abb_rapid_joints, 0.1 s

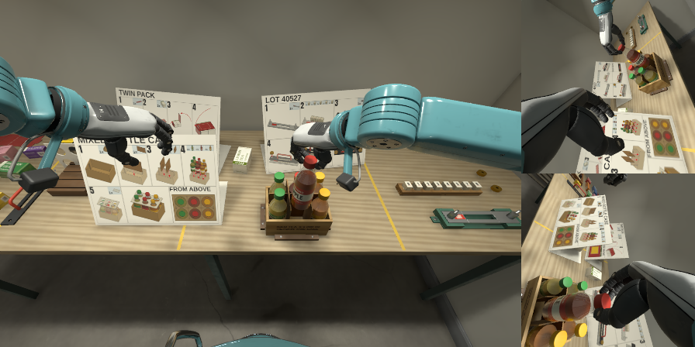R joints 85 45 -82 123 51 -68 28, 467 -113 306, 28 -17 -94, 65 76 5, 23, tips 15 24 124, 24 63 125, 6 61 125. L joints 94 70 -78 135 73 -63 11, 418 217 370, 30 16 -94, -61 79 -6, 42, tips 15 -18 125, 24 -75 125, 6 -75 125. Torso joints 434. Base. Head 0 48. Camera 111 0 650, 67 0 -74, 0 -100 0
T_ROB_R: MoveAbsJ [85.1,44.9,-82.3,123.5,51.5,-68.0,28.1], vmax, fine, tool0;
T_ROB_R: g_MoveTo 22.6;
T_ROB_R: Set_thumb [15.4,24.1,124.0];
T_ROB_R: Set_index [24.4,62.5,125.0];
T_ROB_R: Set_middle [6.4,60.9,125.0];
T_ROB_L: MoveAbsJ [94.2,70.1,-78.2,134.6,72.6,-63.1,11.1], vmax, fine, tool0;
T_ROB_L: g_MoveTo 41.6;
T_ROB_L: Set_thumb [14.9,-18.4,124.5];
T_ROB_L: Set_index [23.9,-74.8,125.2];
T_ROB_L: Set_middle [6.4,-75.1,125.3];
Set_torso [434.0];
Set_base [0.0,0.0,0.0];
Set_head [0.0,47.7];

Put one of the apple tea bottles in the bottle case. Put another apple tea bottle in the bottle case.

T_ROB_R: MoveAbsJ [82.1,45.0,-83.5,123.3,47.6,-66.4,28.8], vmax, fine, tool0;
T_ROB_R: g_MoveTo 8.1;
T_ROB_R: Set_thumb [15.3,38.0,120.4];
T_ROB_R: Set_index [23.4,57.0,123.4];
T_ROB_R: Set_middle [6.0,53.3,121.6];
T_ROB_L: g_MoveTo 41.5;
T_ROB_L: Set_thumb [15.0,-18.4,124.6];
T_ROB_L: Set_index [23.8,-74.8,125.0];
T_ROB_L: Set_middle [6.4,-75.7,125.7];
Set_base [0.2,0.2,0.0];
Set_head [-0.1,47.6];
